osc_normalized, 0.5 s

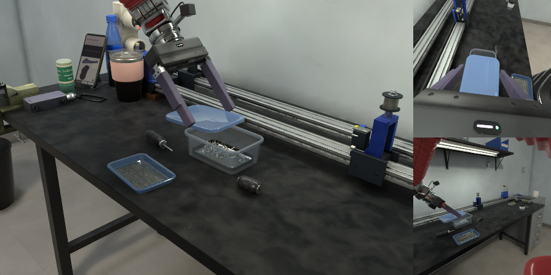R 491 -434 92, -48 -50 -71, -72 69 0, 108. Camera -323 -431 416, 91 0 -42, 1 -100 1

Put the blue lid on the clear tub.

[-0.158, -0.171, -0.024, -0.113, 0.116, -0.003, -0.54]
